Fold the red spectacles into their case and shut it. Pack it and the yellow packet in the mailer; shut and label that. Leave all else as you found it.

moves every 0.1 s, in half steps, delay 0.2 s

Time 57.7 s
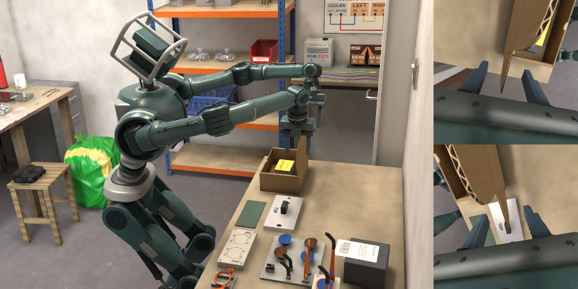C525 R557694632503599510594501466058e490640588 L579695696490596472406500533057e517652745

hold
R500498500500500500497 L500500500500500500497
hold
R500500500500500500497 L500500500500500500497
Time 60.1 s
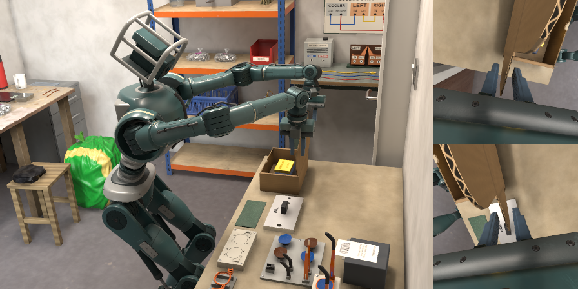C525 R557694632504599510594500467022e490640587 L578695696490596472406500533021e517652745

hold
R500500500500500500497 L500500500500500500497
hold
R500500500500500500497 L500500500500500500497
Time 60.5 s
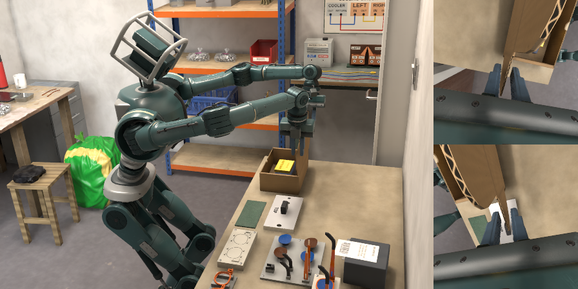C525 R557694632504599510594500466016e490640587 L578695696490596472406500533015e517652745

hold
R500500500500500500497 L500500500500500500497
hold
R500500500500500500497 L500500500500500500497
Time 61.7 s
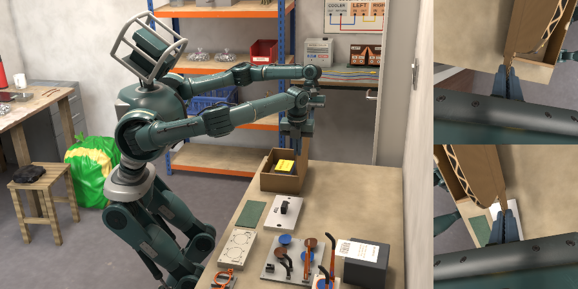C525 R557694632504599510593500464002e489639587 L578695696491596472405501531003e517652748

R483502509499536492500 L482500505494464494500
R483502509499536492500 L482502503494466494500
R483502509501536492500 L482502503494464494500e479490549
R485504509501536492500 L480502501492464493500e479488545
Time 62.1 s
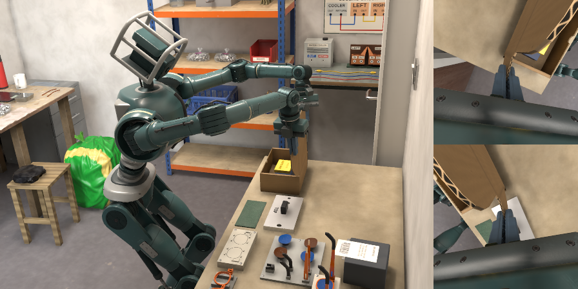C525 R553694634513599506581493442002e486636583 L575696697505595468400507505003e513652762

R485504511501536490500 L482502501492464493500
R485504511503536490500 L482504499492466493500
R487504513503536490500e492478505 L482504499490466495500
R489504513503536492500e493478510 L482504497490466495500
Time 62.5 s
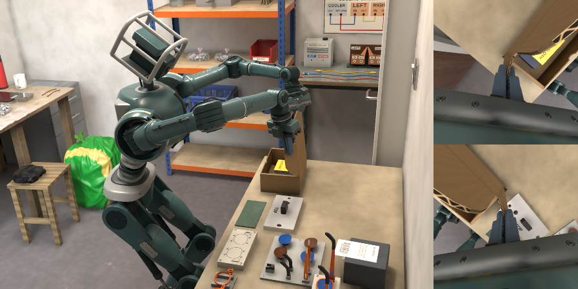C525 R549695636522598502561488422002e483632582 L571696697520592467403513478003e508650771

R489504513505536490500e495482510 L482506497490466495500
R489506513505534490500 L482506497488464497500
R489506515505534490500 L482506495488466497500
R491506515505534490500 L484508495488466497500
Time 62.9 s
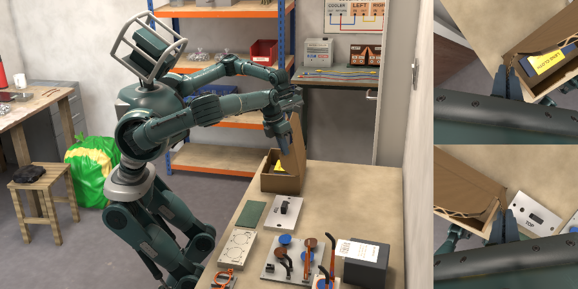C525 R547696638530595497537486408002e482628584 L567697697534588468414515452003e505649776

R491506515507534488500 L482508493488466497500
R493506516507534488500 L482508493488468497500
R493506516507534488500 L484510493488468499500e498496502
R495506516507534488500 L485510491486468499500e500496498
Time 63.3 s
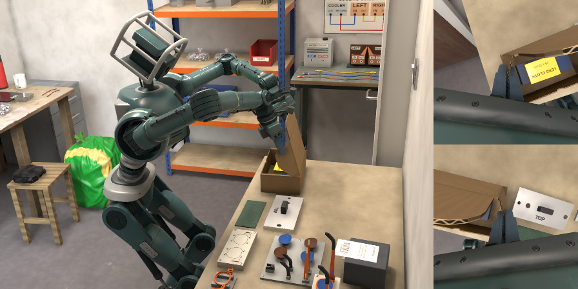C525 R545697641536593492511488401002e482625587 L564698696546584471430514429003e503649779

R497506516509532489500 L485510491486468499500
R497506516509532489500 L487512491484468499500
R497506516509532489500 L487512489484468499500
R499506516509532487500 L487512489484468501500
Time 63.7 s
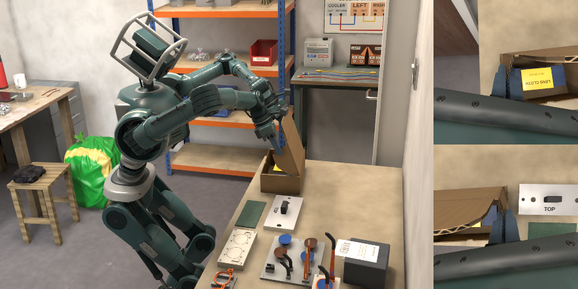C525 R543699644542590488484494402002e483623591 L561699695556579476452508413003e503649778

R499506516511532487500e506490528 L487512487482470501500
R499506516511532487500 L487514485482470501500
R499510516509528487500 L491516487482470499500
R495514514501516480500 L488522495485482489500
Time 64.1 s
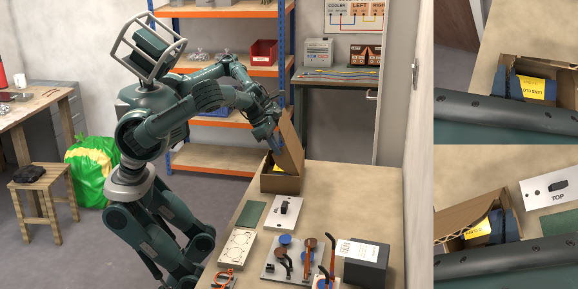C525 R542699647547586483459504409002e484621596 L559700694564574481475497403003e505651776

R487522511494504476500 L484528501487496479500e495524516
R483526511486494471500 L482534505490508473500
R484528507482490471507 L482536505494512470500
R486530505480490473500 L486536505494512470500
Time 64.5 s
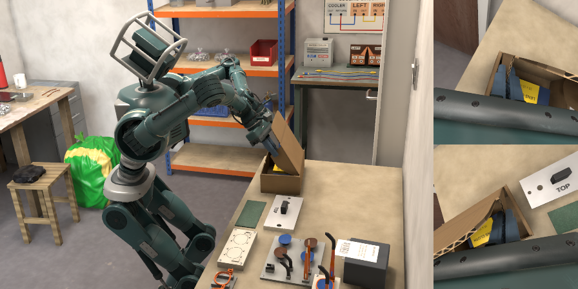C525 R540703648560577477451512414003e485619603 L556703694576562482485490402004e505656778

R488530503482492473500e527524548 L488536503494510470500
R492528505486496473500e534542536 L490532503494506474507
R496524506489498477500e532550526 L490528499491504479500
R498514504493500488500e521534515 L494520498495502488500
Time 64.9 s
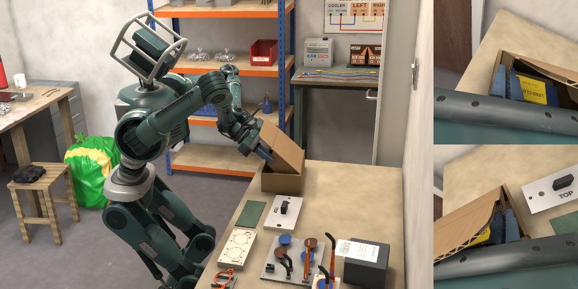C525 R536709649577558472459510409003e490624612 L553709695588540475476491403004e503667781

R502504504 L496510498
hold
hold
hold
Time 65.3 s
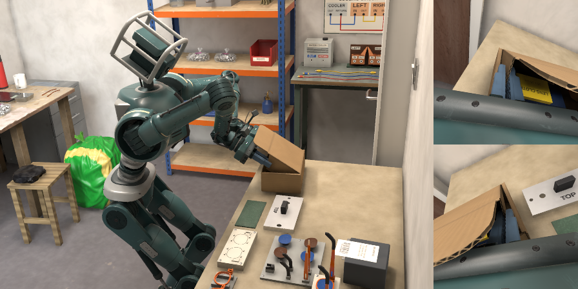C525 R535712649581550470460511409003e493628614 L552712695591532474476490404004e503670781

hold
R504500504498498500514
hold
R502500502
hold
R492494503e500502494
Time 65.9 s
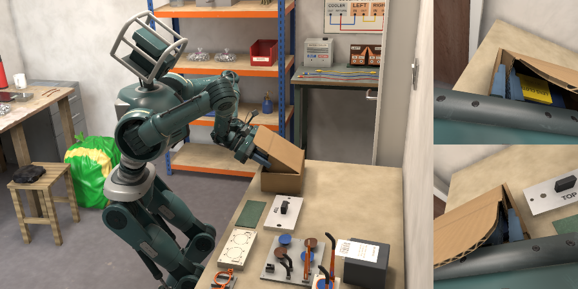C525 R536712650581550471461511409017e493629614 L552712695591532473475490404004e503670781

R475482510e501506488
R459472511502498506500e496496476 L502504500500502502507
R452466505503496518500
R452464499504494526500
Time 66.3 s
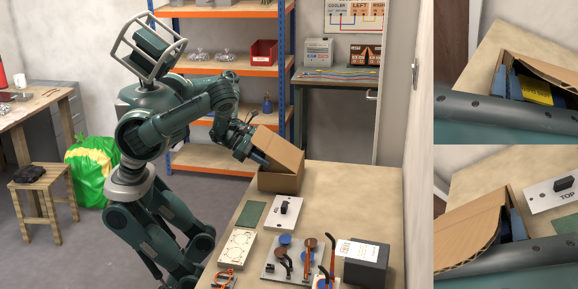C525 R532709651581551471461510409017e493629612 L551712695590532472474489404003e502670782

R456466495504494532500
R458466493506492534497 L504506504502498500500
R460462495508492537500
R470452502508494537497
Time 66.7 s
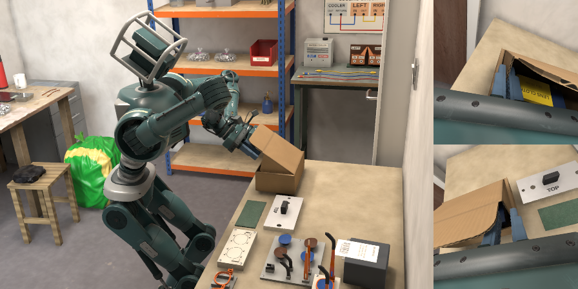C525 R521701651570567475463504407016e486622599 L551712695590532471473489404003e502670781

R483440513508496535500
R496430530510498535497
R513432549510498533500
R530452566510498531497e519498543
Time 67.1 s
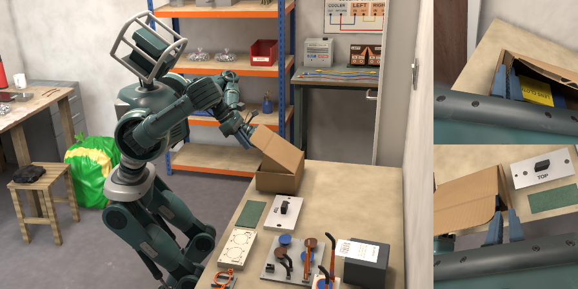C525 R516689652550585483466501406007e479618590 L551712695590532472473490404003e502670782

R545480579508500527500
R553502586509500521500
R555510586507500518500
R553518572505500514500
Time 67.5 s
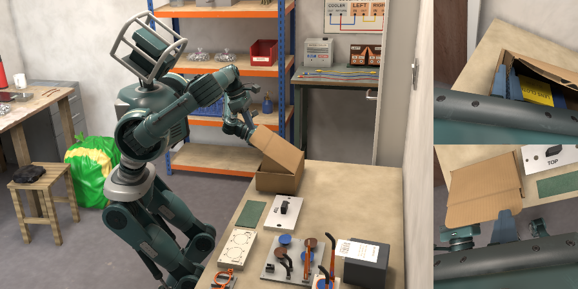C525 R523681668530595489467500406000e486621604 L551712695590532472473490404003e502670781

R551530553505500510500
R542540533 L504504502500498502514
R535544516
R524532508 L492496505
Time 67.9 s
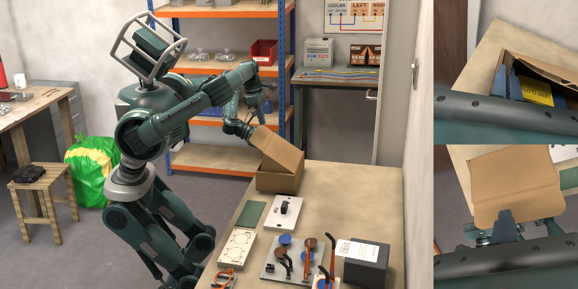C525 R534686682519598493467500406000e493628617 L551712695590532472473490404003e502670781

R510516503 L469488512
R502504500500500500500 L465484520502502506500
L478488527501508520500e465464542
L494492530498510532500
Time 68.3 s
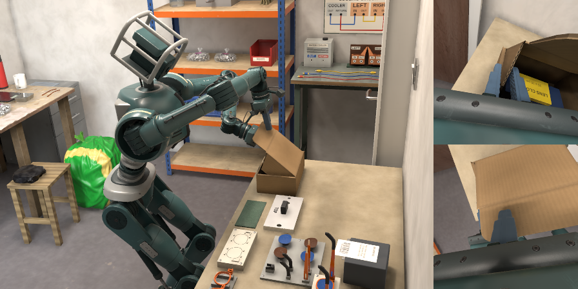C525 R538691684520598493467500406000e494631619 L547711697590533472474489404017e500670785

L502496532498510536500
L508496531498510536500
L510496531496510536500
L510496531496512534497
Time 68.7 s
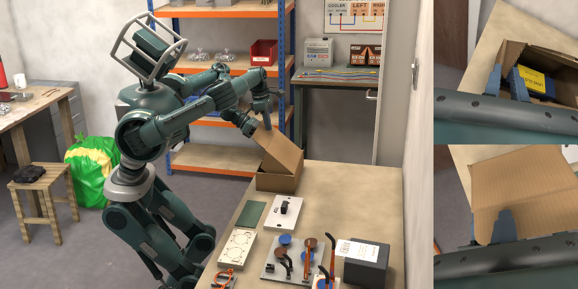C525 R538691684520598493467500406000e494631619 L546709703577553465470482406017e489661795

L510496529498512536500
L517498523500510536497
L527500512504510534500
L540506501508510535497
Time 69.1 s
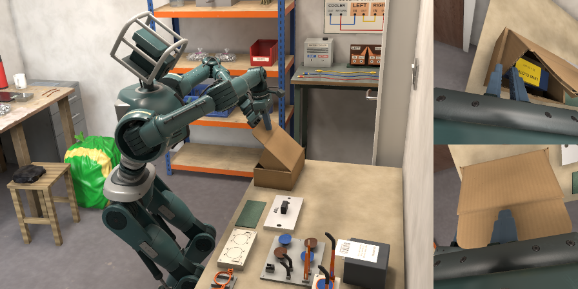C525 R538691684520598493467500406000e494631619 L548708709557571457468471410011e484655798

L549510487510512535500e560472448
L555510482512512535497e571476430
L555508480514512533500
R498502500 L550512473512512533500
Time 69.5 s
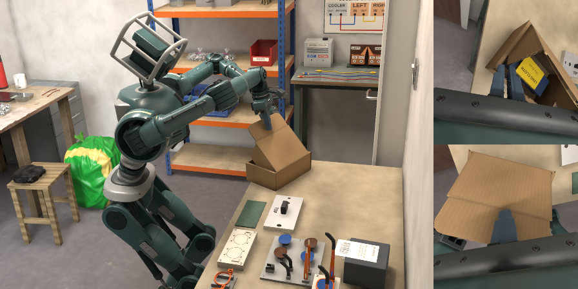C525 R538691684520598493467500406000e494631619 L558710709532585458469468411003e496650788

L547516463512512533500
L531522454510510529500
L513528447507506520500
L503524460505502510500
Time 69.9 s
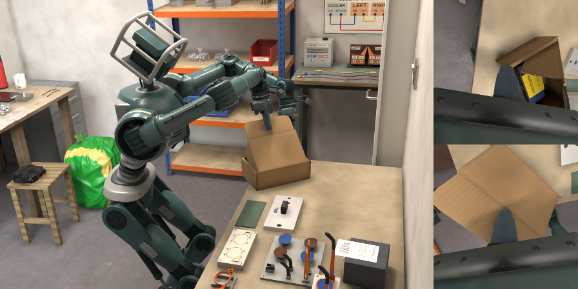C525 R538691684520598493467500406000e494631619 L568712702505593464468467411000e510652768

L499510482
L500502498
hold
hold
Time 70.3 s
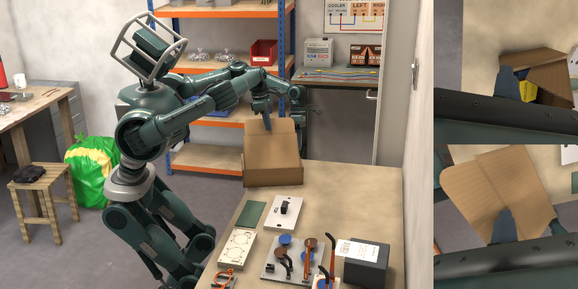C525 R538691684519598493467500406000e494631619 L569716695497594466469467411000e513653761

hold
hold
L502500502
hold
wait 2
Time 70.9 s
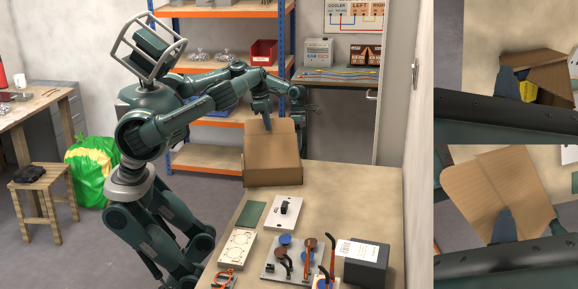C525 R538691684519598493467500406000e494631619 L569716695498594467469468411000e513653761

L509502517496512494500
L516502529491522485540e490508527
L514498525487526481500e488506531
L507494511487528481500
L504492500489528481500
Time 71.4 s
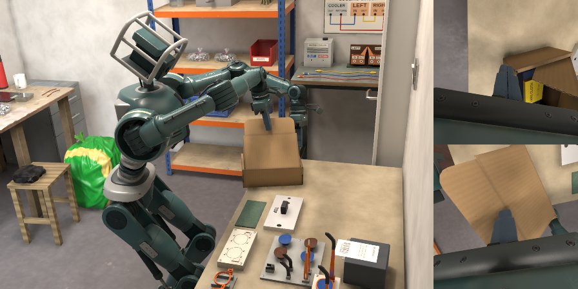C525 R538691684519598493467500406000e494631619 L571716699501593462457466416008e511655766

L502492498489528481500
L498492496489528481500
L498492494487528483500
L497492492487528483500
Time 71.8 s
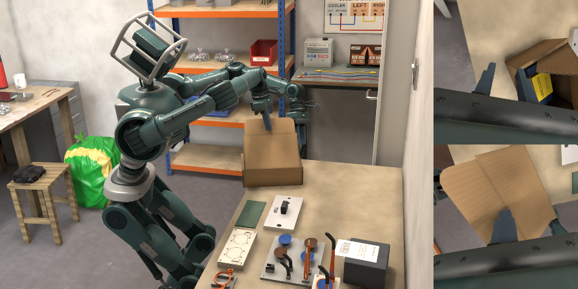C525 R538691684519598493467500406000e494631619 L572715699505589454435468431040e510657770

L499490492489528481500
L497490492489528481500
L497490492487528481500
L495492492487528481500e495512510
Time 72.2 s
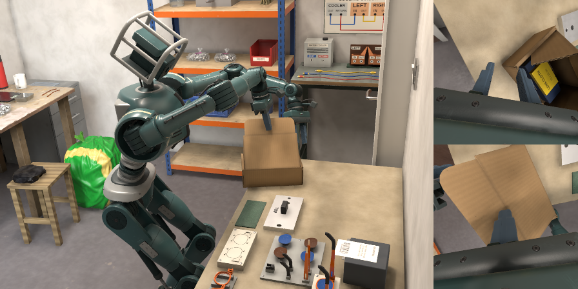C525 R538691684519598493467500406000e494631619 L571713698505583445418473450040e508661773

L495492492489528483500e496506506
L495490492489528483500
L497490492489528481500
L496490494487528481500
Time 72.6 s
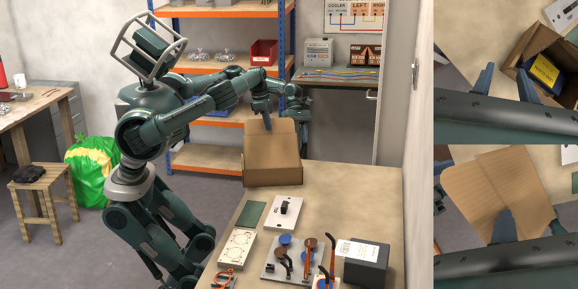C525 R538691684520598493467500406000e494631619 L570711696504577437406481472040e507663775

L494492494487528481500
L495490492487528481500
L495492492489526483500
L496496496495516490500
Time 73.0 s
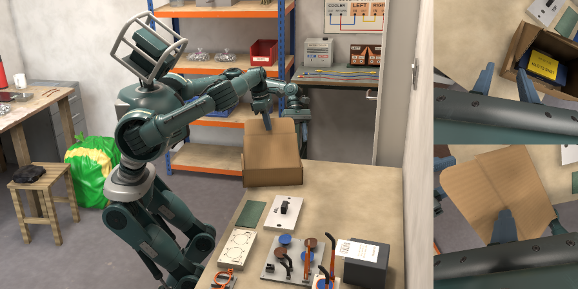C525 R538691684519598493467500406000e494631619 L569709694500571429400494494040e507667775

L500498500
hold
hold
L493514482500498502500
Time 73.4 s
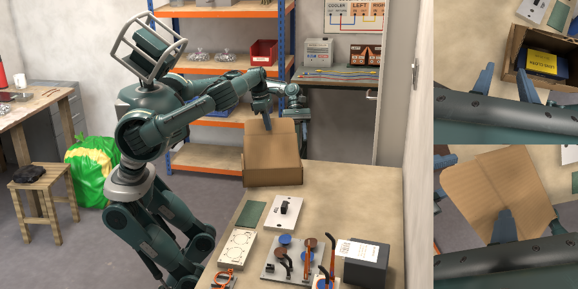C525 R538691684519598493467500406000e494631619 L568707693497568427400500504040e507668775

L486526463
L487538455500498500500e509508485
L493542453
L497540454
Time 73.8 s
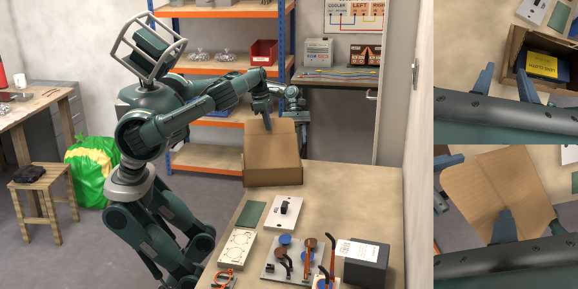C525 R538691684519598493467500406000e494631619 L567711688497568427400500503040e508670773

L497540456
L498534464
L500526474
L501514486
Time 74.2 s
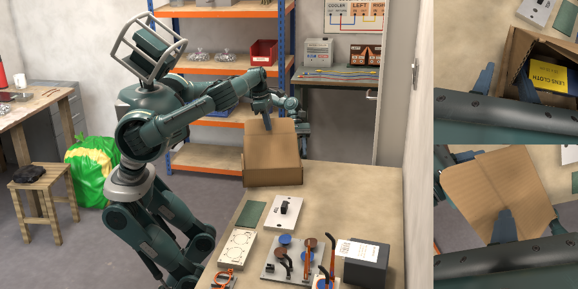C525 R538691684519598493467500406000e494631619 L566720678498568427400500503040e511674767

hold
hold
L500498500500500500496
hold
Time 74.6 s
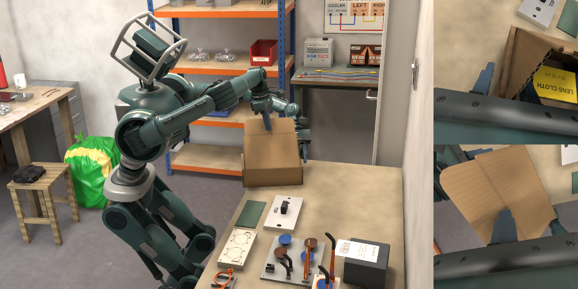C525 R538691684519598493467500406000e494631619 L566723676498568427400500503040e512675765

L500500500500500500496
hold
L500500500500500500496
hold
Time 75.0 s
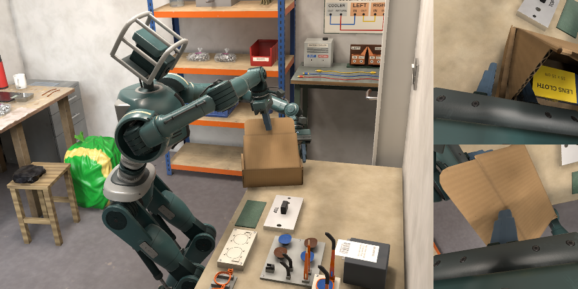C525 R538691684519598493467500406000e494631619 L566723676498568427400500503032e512675765

L500500500500500500496
hold
L500500500500500500496
hold
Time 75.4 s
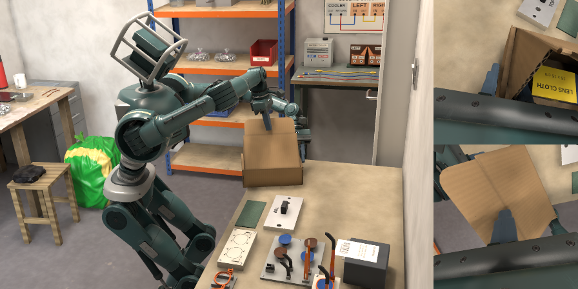C525 R538691684519598493467500406000e494631619 L566723676498568427400500503024e512675765

L500500500500500500496
hold
L500500500500500500496
hold
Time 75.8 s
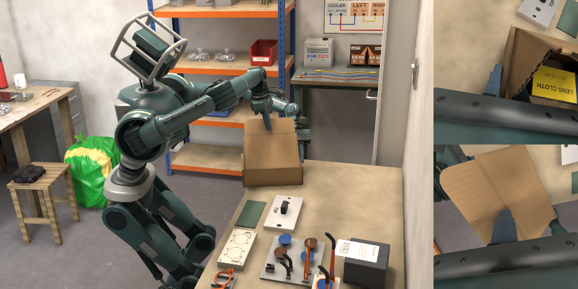C525 R538691684519598493467500406000e494631619 L566723675498568427400500503016e512675765

L500500500500500500496
hold
hold
hold
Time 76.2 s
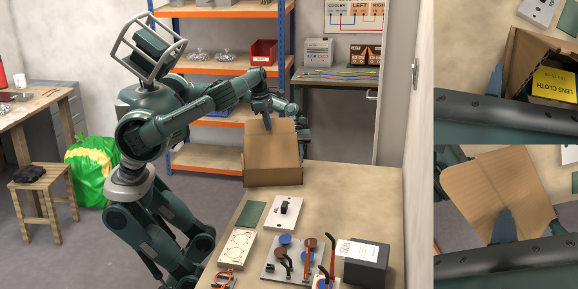C525 R538691684519598493467500406000e494631619 L566723675498568427400500503012e512675765

R502498500 L502498506500494502500
R506496500 L503496510500488502500
R506496502 L505496514500484502500
R506498502 L505496514498482502500
R506498502 L503498514498482502500
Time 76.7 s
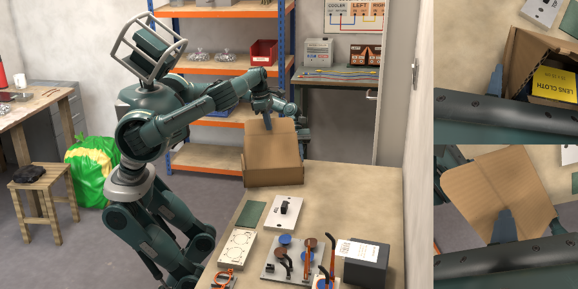C525 R538691684519598493467500406000e494631620 L567723677503568427400500497012e510674768

R506496500 L503498516500482502500e488482523
R506496500 L503498518500480502500
R508496503 L503498518500478502500
R508498503 L501498518500478502500
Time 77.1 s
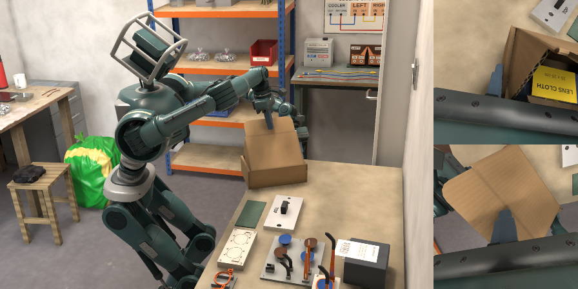C525 R540690684519598493467500406000e494632621 L568723681513568428402500482012e508671773

R506496502 L501498518500476502500
R506496500 L501498520500476502500
R506496502 L499498520500476502500
R506496502 L497500518500474502500
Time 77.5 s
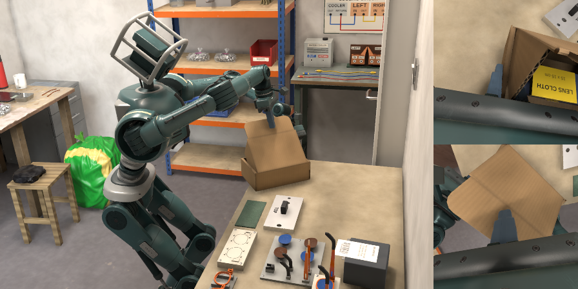C525 R541689685519598493467500406000e495632622 L568723685527568432407501464012e505667778

R504496502 L495500516498474504500
R504496500 L495498518498474504500
R504496500 L493500518500474504500e496472504
R504498500 L491500513500474504500e493484508
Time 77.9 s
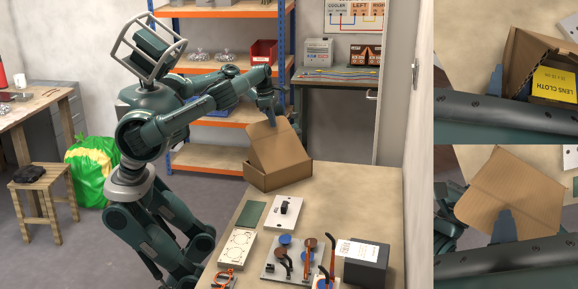C525 R542688685519598493467500406000e495632623 L568723689539568438416501447012e504660780

R504500500 L489500511498474502500e491502511
R504498500 L491500513498474502500e491516513
R502494500 L491498513498476504500
L491498511498476504500
